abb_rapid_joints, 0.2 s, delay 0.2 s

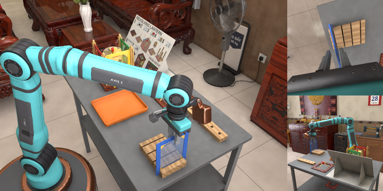R joints 64 6 93 0 81 -46, 352 -591 183, 0 0 -100, 31 95 0, 26. Base. Camera -209 -936 918, 58 51 -63, 65 -76 -1
MoveAbsJ [63.7,6.0,92.5,0.0,81.4,-45.5], vmax, fine, tool0;
g_MoveTo 26.5;
Set_base [0.0,0.0,0.0];

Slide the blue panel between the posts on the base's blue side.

MoveAbsJ [63.7,6.0,92.5,-0.1,81.5,-45.5], vmax, fine, tool0;
g_MoveTo 0.4;
Set_base [0.1,-0.1,0.0];
